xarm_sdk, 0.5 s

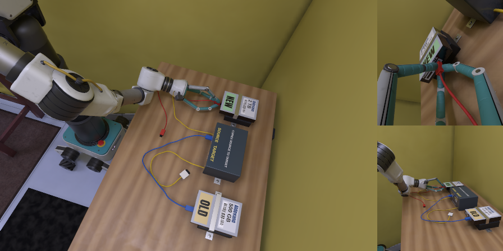R 646 155 43, 94 19 -29, -28 -5 -96, 1, tips 0 -10 196, 2 4 198, -4 4 199. Camera 661 -392 781, -10 47 -87, 93 35 8
arm.set_servo_cartesian([646.0, 154.5, 43.2, -106.6, 0.4, -78.6])
arm.set_gripper_position(4)
arm.move_thumb(0.0, -10.5, 195.7)
arm.move_index(2.3, 4.2, 198.3)
arm.move_middle(-3.6, 3.8, 199.0)

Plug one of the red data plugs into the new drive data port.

arm.set_servo_cartesian([651.1, 150.8, 43.9, -106.3, 0.3, -78.9])
arm.set_gripper_position(315)
arm.move_thumb(0.0, 21.4, 181.7)
arm.move_index(-40.7, -23.8, 167.3)
arm.move_middle(41.7, -23.5, 167.7)
